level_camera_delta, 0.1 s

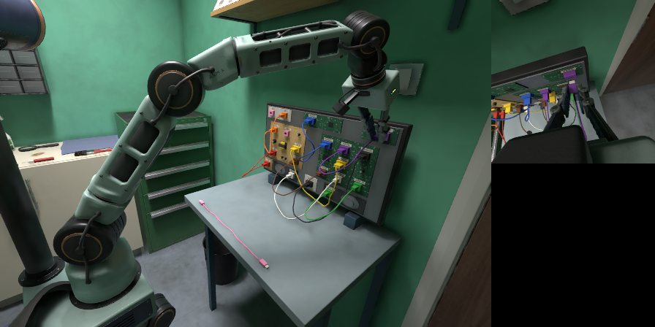R 354 140 590, 50 75 42, 60 4 -80, 17. Base. Camera 488, 1 37 93, 100 -2 0

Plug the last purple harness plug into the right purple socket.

R507500505500500500483 B500500500
